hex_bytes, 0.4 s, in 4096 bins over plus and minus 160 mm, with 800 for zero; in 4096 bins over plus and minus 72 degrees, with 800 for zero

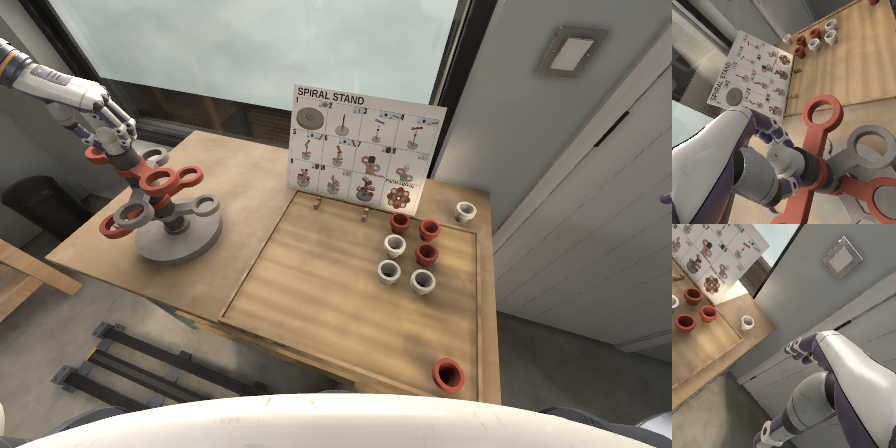R 450 244 179, 0 100 0, 0 0 100, 96, tips 15 -12 123, 21 106 124, 4 106 125, -13 107 122, -28 104 102. L -437 297 433, 2 100 2, -98 2 -21, 29, tips 14 -24 124, 24 -68 125, 6 -68 125, -10 -43 56, -22 -41 51. Base. Head 0 52. Camera 593, 0 79 62, 100 0 0

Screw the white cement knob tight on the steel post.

8008008008008008000008008008008008008008008008008008008008008008008087FC8077F18063E099A7FC84280C8037CC7FE8007BD808800800800800800800800800800800800
